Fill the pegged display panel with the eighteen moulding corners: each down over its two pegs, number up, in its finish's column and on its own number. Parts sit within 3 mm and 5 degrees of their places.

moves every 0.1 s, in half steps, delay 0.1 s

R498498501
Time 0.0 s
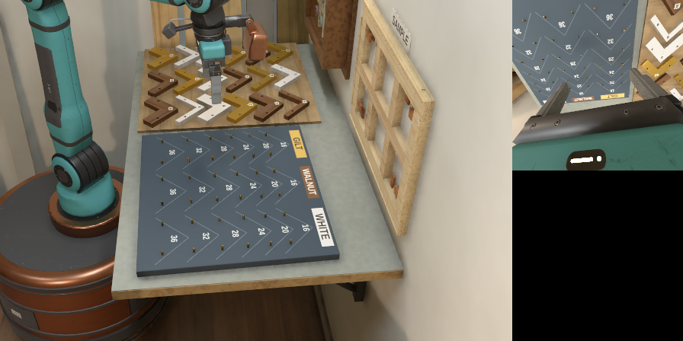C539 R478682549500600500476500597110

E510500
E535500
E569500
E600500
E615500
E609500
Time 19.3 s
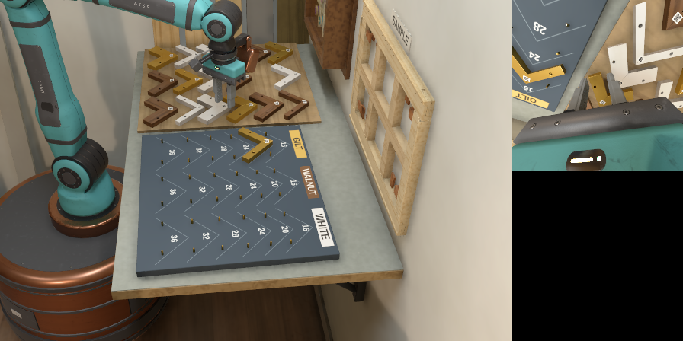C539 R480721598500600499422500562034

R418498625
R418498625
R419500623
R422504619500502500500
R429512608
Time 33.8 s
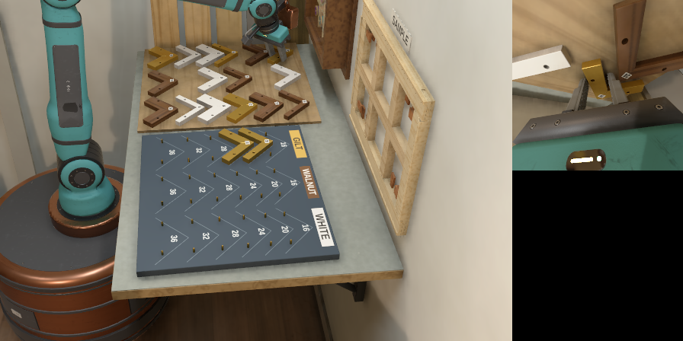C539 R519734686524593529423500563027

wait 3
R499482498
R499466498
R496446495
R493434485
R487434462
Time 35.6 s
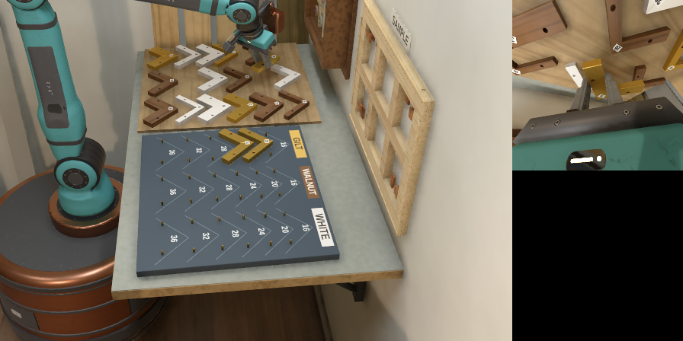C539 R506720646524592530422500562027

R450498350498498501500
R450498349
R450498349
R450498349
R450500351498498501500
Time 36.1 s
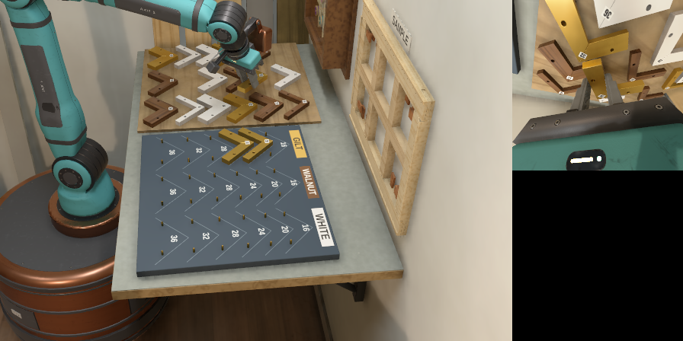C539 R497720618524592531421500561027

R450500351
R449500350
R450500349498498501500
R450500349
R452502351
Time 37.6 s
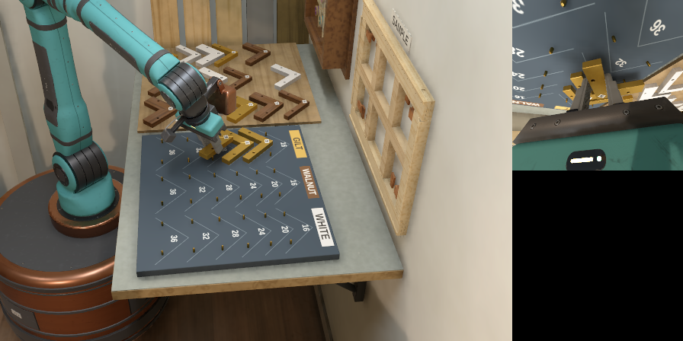C539 R477727554523592531419500559027

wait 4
R498496504
hold
hold
R497500502
R496504501
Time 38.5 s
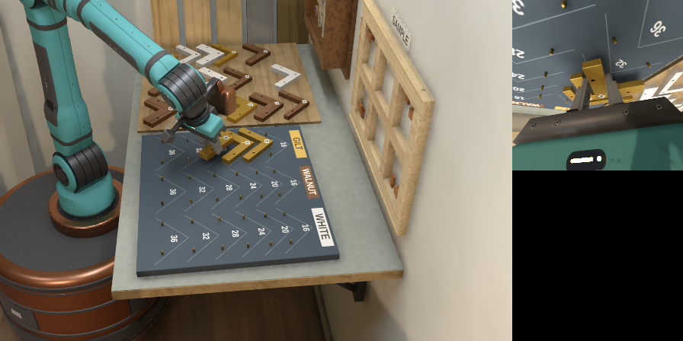C539 R477727554523592531419500559027

R496510501500502500500
R496512501
R497514500
R498514501
R498514501
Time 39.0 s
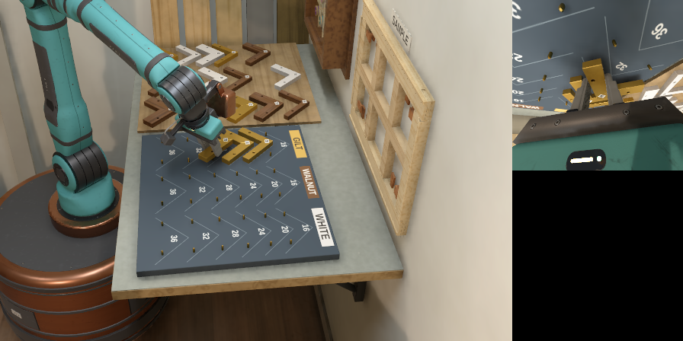C539 R477729554523592531420500560027

R498514501
R497512502
hold
hold
hold
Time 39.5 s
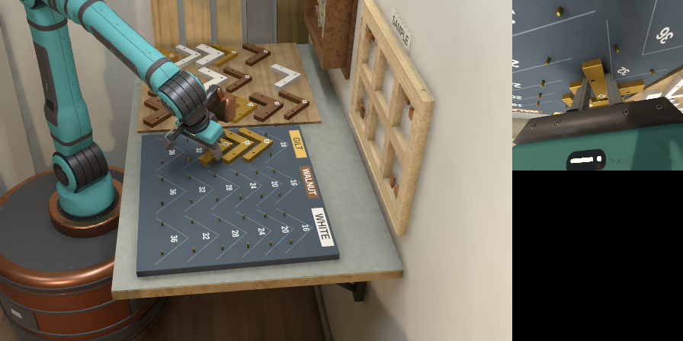C539 R477732554523592530420500560027

R498498501
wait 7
R498498501500500500510
R498498501500500500504
hold
hold
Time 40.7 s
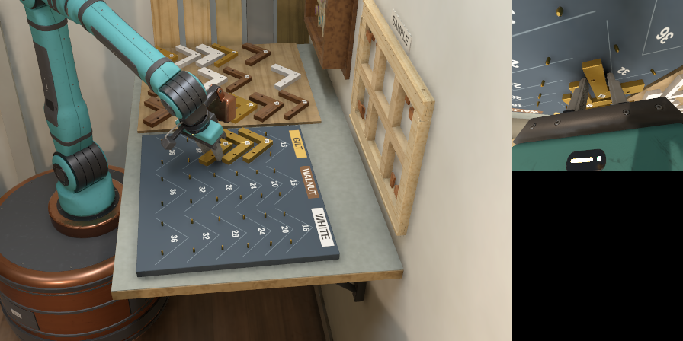C539 R477732554523593530420500560031

R497494502
R497482502
R497466502
R499452506
R502446513498500501511
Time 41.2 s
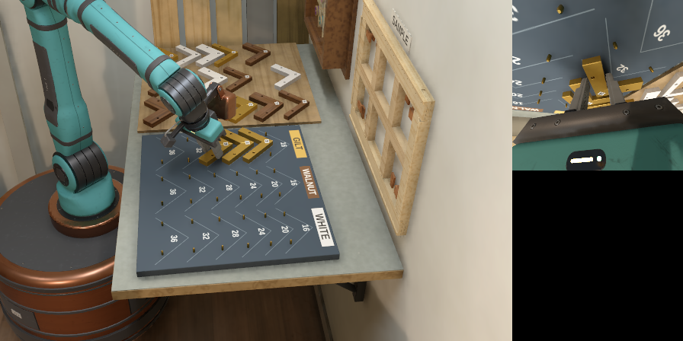C539 R477730554523593531420500560031

R509450536494500505500
R517456562489498508500
R526468595483498510500
R535478621480498513500
R540488637476498515500
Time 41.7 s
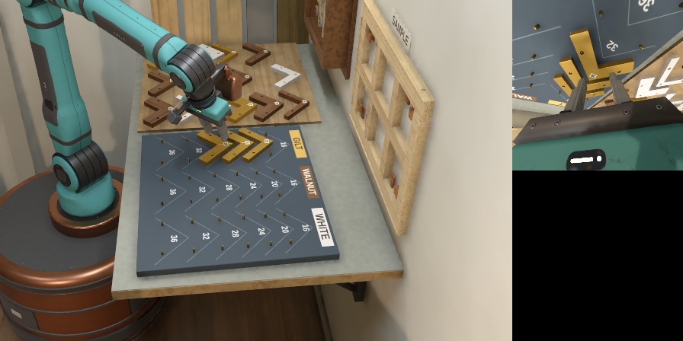C539 R480722563518595525420500559042

R542494645477500517500
R543498647476500518500
R542502645477500517500
R540510635479498515500
R534520621481498514500
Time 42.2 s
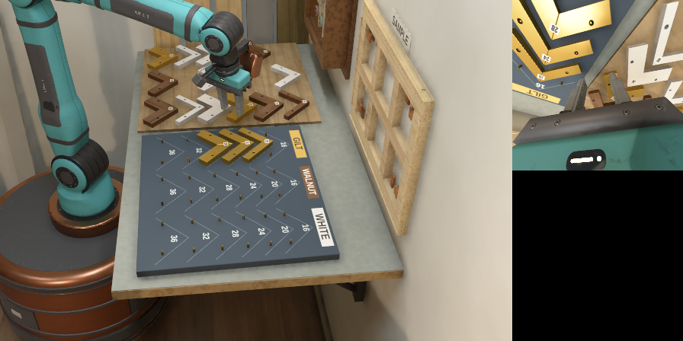C539 R488721590507599510419500559042

R528526596485498511500
R521526574489500508500
R512520548494500505500
R507512530
R502506516498500501500
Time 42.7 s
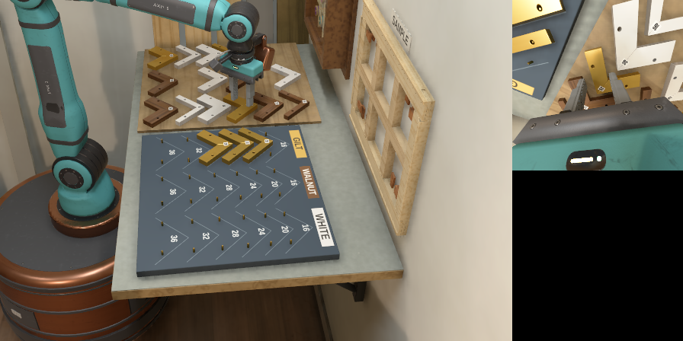C539 R493726606500600501419500559042

R500502507
hold
hold
hold
R497512500
R497526500
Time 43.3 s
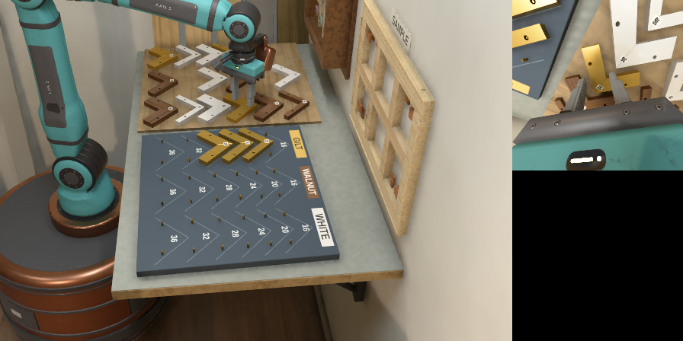C539 R493727607500600500419500559042

R497538500
R497540500
R498534501
R498526501
hold
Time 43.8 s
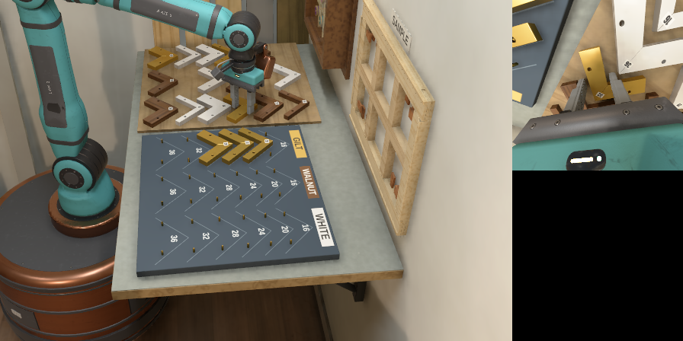C539 R493733607500600500419500559042

R497508500
hold
hold
hold
R498498501500500500460
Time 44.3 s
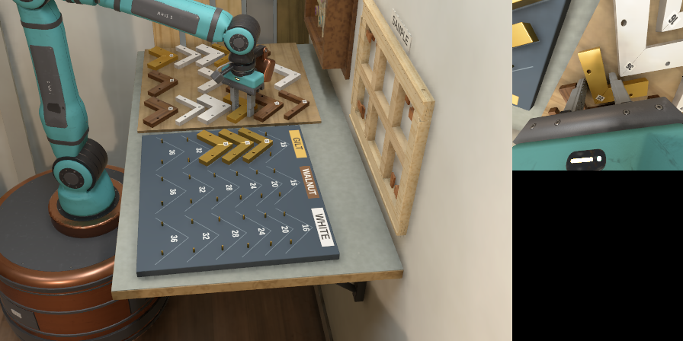C539 R493735607500600500419500559042

R498498501500500500460
R498498501500500500466
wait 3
R498482501
R497466500
R495444496
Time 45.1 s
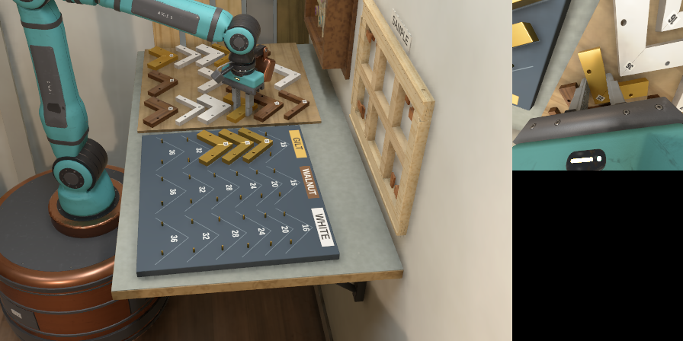C539 R493735607500600500419500559031

R490434490
R480434470
R468442449
R454456422500502500500
R442470403
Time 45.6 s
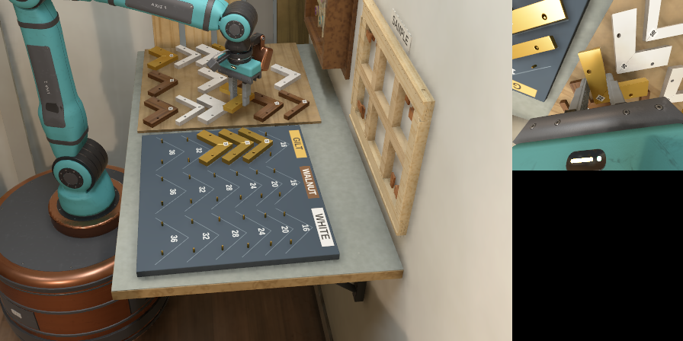C539 R491724602500600500419500559031

R435482389
R431492382
R430496380
R427498380497502500500
R428500382
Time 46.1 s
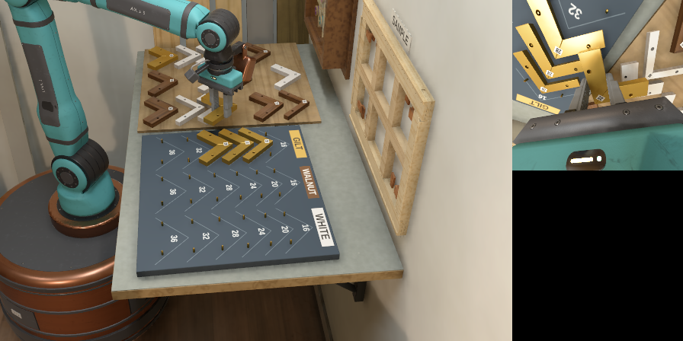C539 R479721582500600501419499559031

R430504385
R436516393498502501500
R444526405
R455532424
R465532441
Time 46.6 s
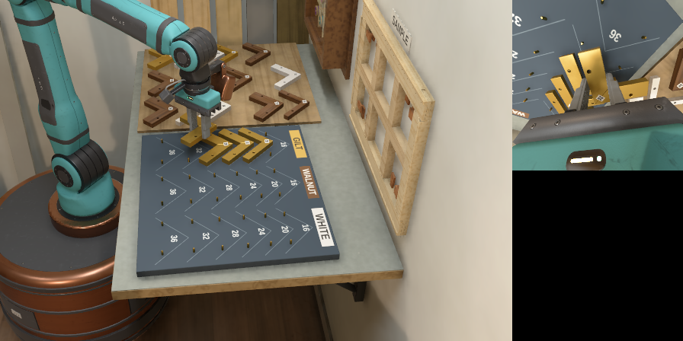C539 R467724561500600501420500560031

R477524463
R484516479
hold
R495502496
hold
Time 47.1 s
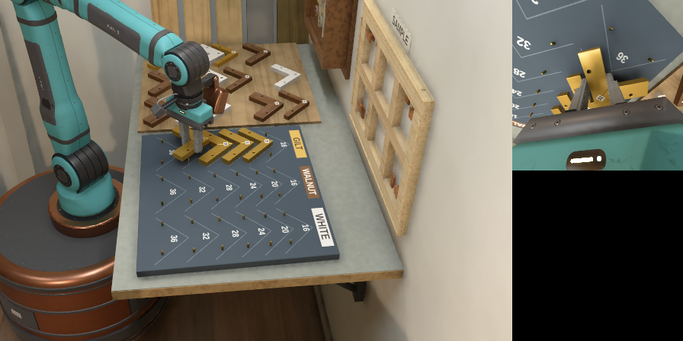C539 R464728555500600500420500560031

hold
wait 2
R498500501
R498504501
R498510501
R496512501
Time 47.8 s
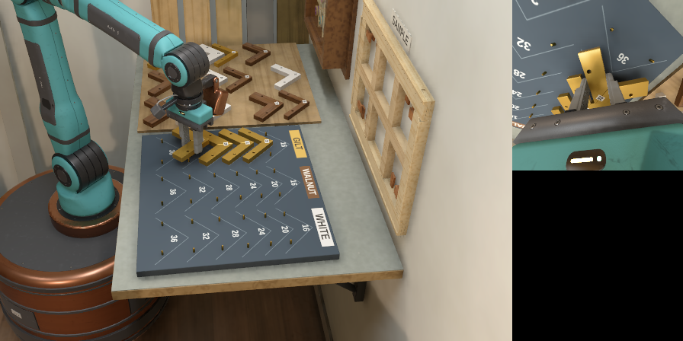C539 R464728555500600500420500560031

R496514501
R496514501
R498514501
R498514501
R498512501
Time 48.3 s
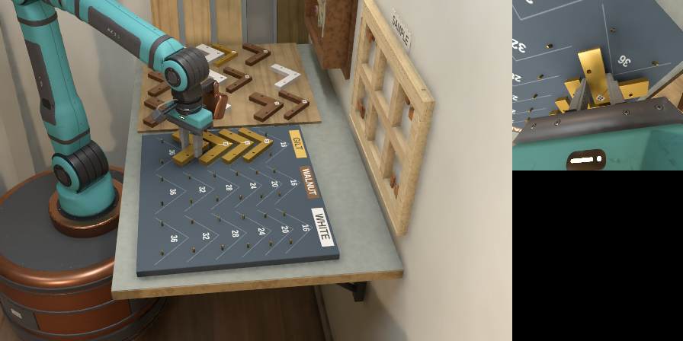C539 R463732554500600500420500560031

R498508501
hold
hold
R497500502500500500510
R497500502500500500504
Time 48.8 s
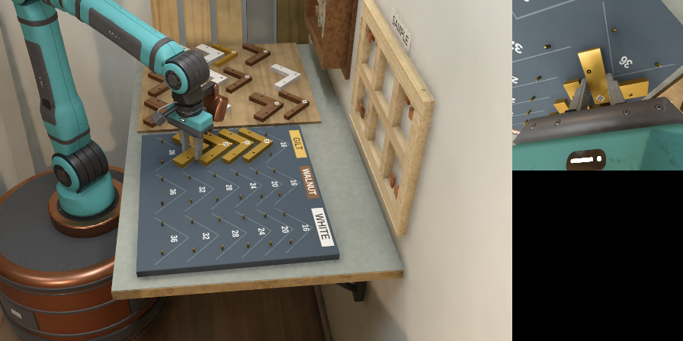C539 R463733554500600500420500560031

hold
R498486501
R498468501
R498452504
R494444509500500500511
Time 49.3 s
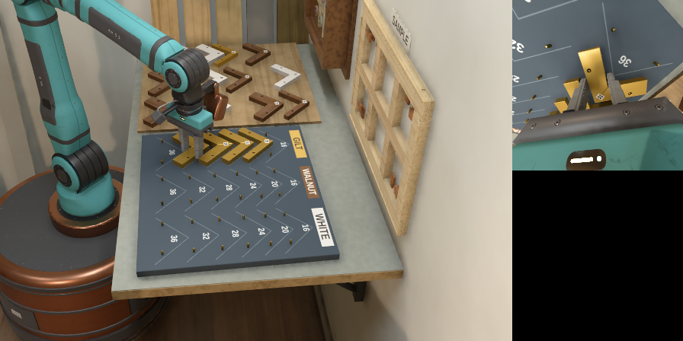C539 R463731555500600500420500560035

R489446528
R481452554
R474462588
R466474617
R460484636
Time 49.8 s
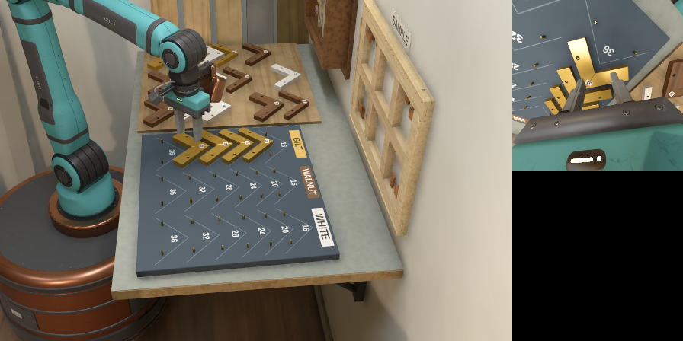C539 R461722563500600500420500560046

R456490647
R454496651
R455496652502502499500
R455498652
R453498654
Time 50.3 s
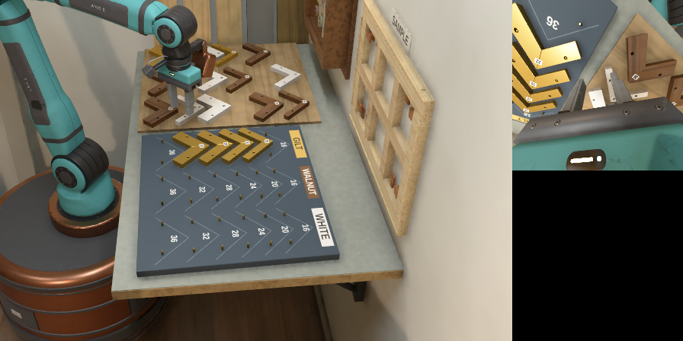C539 R453721590500600499421500561046

R453498652
R453500652
R455500651
R455500648
R456498645
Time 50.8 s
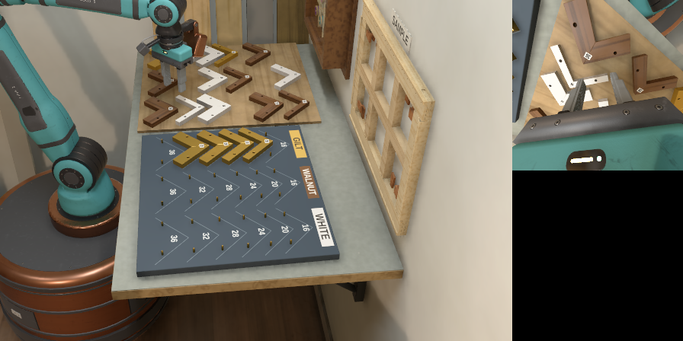C539 R445721619500600499421500561046

R456498643
R458498641
R459500640
R459500640503502500500
R458502641
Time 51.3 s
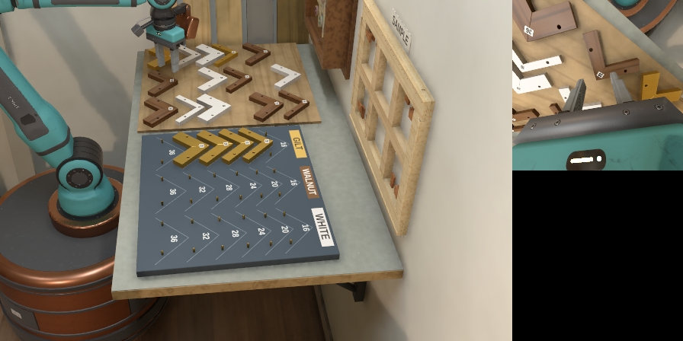C539 R437721645500600499421501561046

R458506641
R461512632
R466520618
R473524595
R478526573
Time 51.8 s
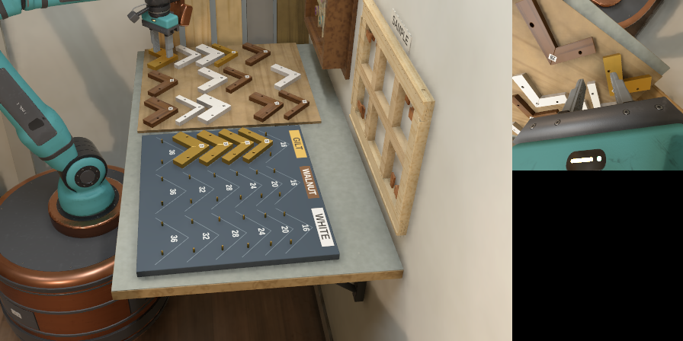C539 R430723669500600499421501562046

R486520547
R492512529
R496506514
R498502507500500500500
hold
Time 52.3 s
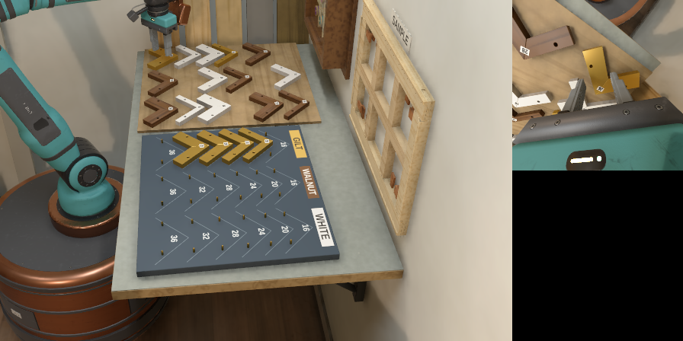C539 R428726677500600500421500562046

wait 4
R499498498
hold
hold
R499500498
hold
hold
hold
R497512500
R496526501500502500500
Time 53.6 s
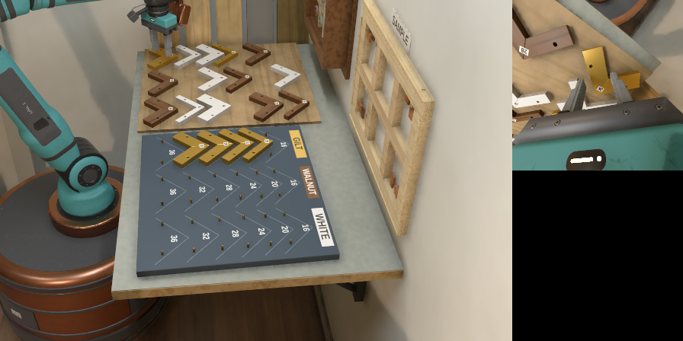C539 R428727677500600500421500562046

R496538501
R496540501
R497534500
R497526500
R500516500
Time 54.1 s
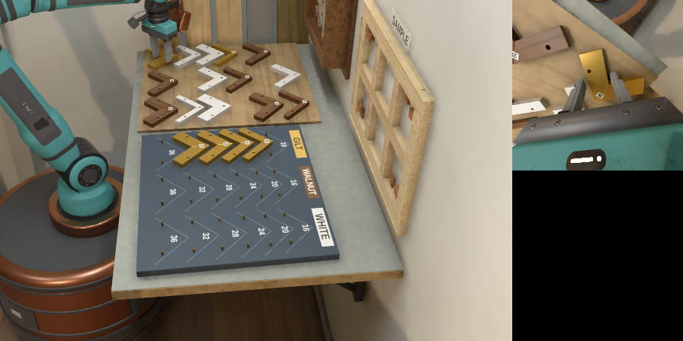C539 R428733677500600500422500562046

R500508500
hold
hold
R497500500500500500460
R497498500500500500460
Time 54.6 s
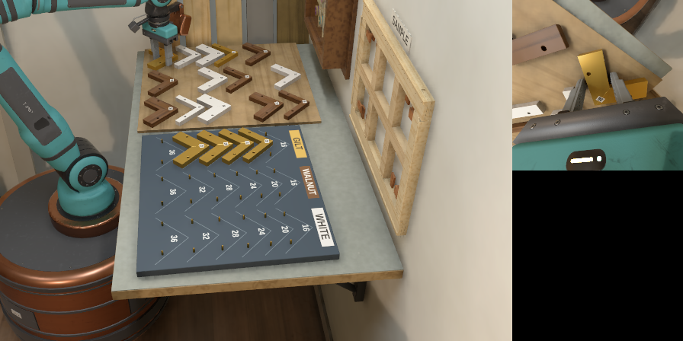C539 R428735677500600500422500562046

R497498500500500500464
hold
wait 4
R500484500
R499466498
R501446494
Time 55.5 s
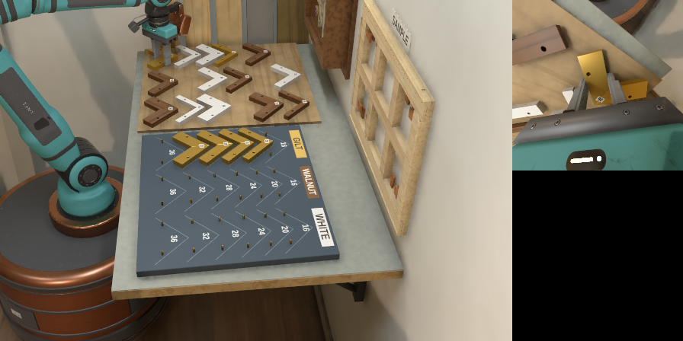C539 R428735677500600500422500562035

R500436484
R504436461
R508444433
R511458402
R515472378
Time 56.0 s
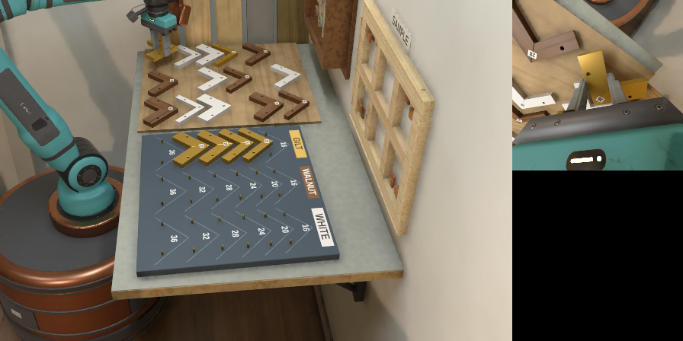C539 R429725673500600500422500562035

R518484365499498498500
R518492363
R518496363
R519498363
R519498363
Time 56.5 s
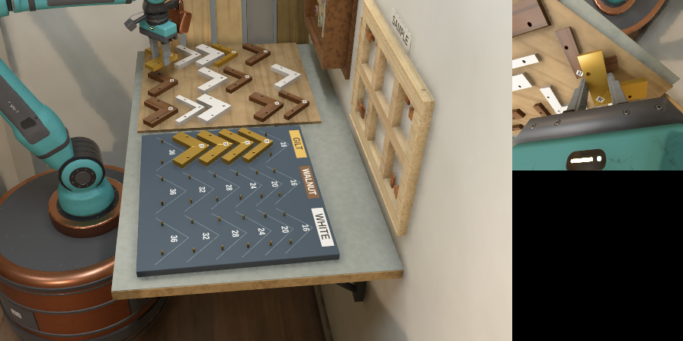C539 R432721650500600501421499562035

R519500363
R518500361
R518500361
R518500358
R519500353497498500500
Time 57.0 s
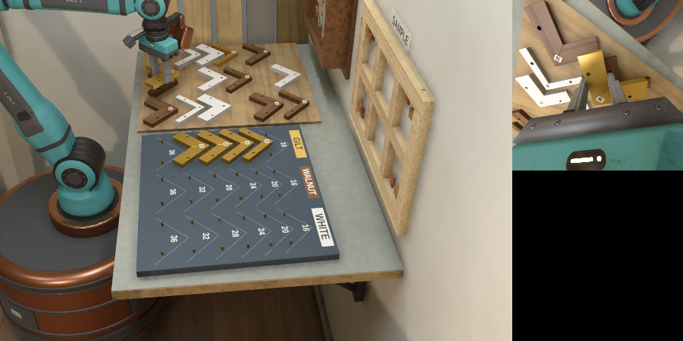C539 R436721624500600501421500562035

R520500347
R522500343
R521498342
R521500342
R520500340
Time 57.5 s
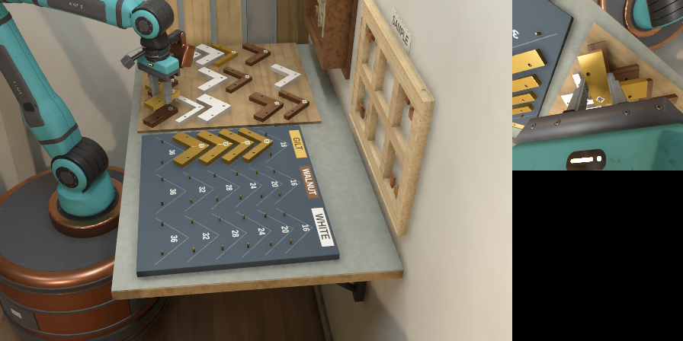C539 R440721597501600501421500561035

R522502342498498501500
R521506344
R520514356
R516524369
R512532393
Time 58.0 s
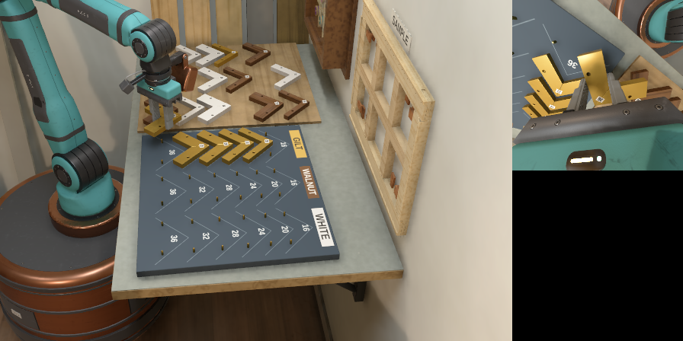C539 R444722568500600501420500561035

R508534418
R506528445
R503518468
hold
hold
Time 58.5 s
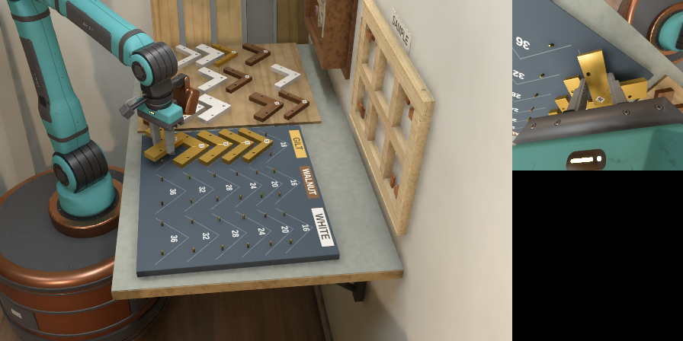C539 R446727553500600501420500561035

R499500498
hold
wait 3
R498502501
R497506500
R497510500
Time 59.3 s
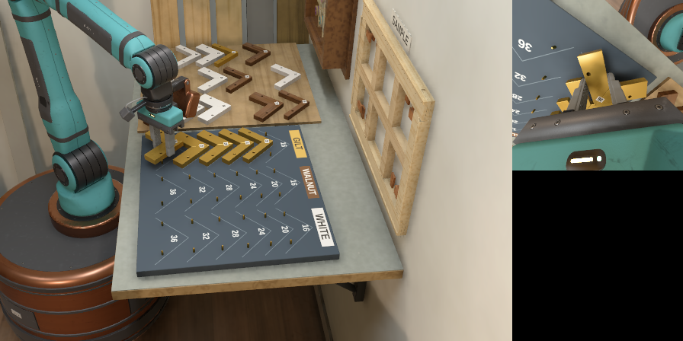C539 R447728552500600500420500561035

R497512500
R498514501
R497514502
R497514502
R497514502
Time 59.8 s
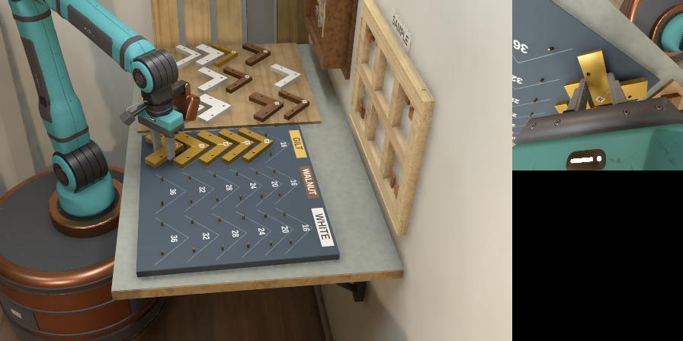C539 R446731552500600500420500561035

R498512501
hold
hold
hold
R497502500500500500510
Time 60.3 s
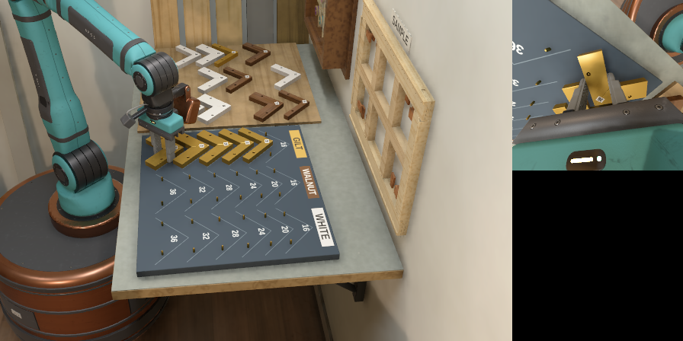C539 R446733552500600500420500561035

R497502500500500500504
hold
R498498501
R498488501
R498472501
R500456503
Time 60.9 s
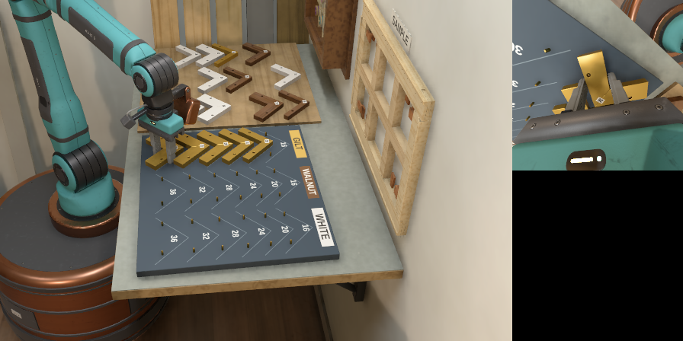C539 R446733552500600500420500561039

R504446505
R517446515502500499487
R539450528505500496500
R564460544508500494500
R589472561510500493500
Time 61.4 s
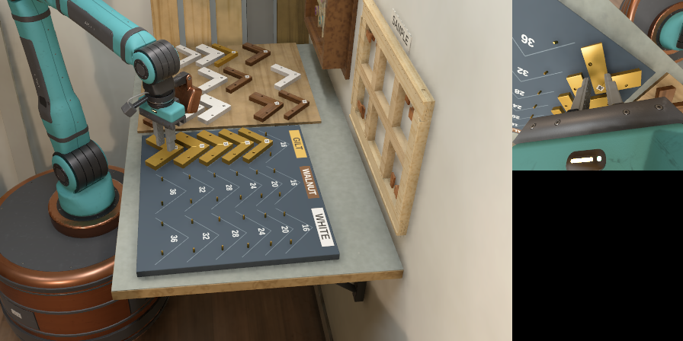C539 R449725553500600501420500560026

R607482574513500490500
R617490582513502490500
R621494586513502488500
R622496588513502487500
R624496589515502486500
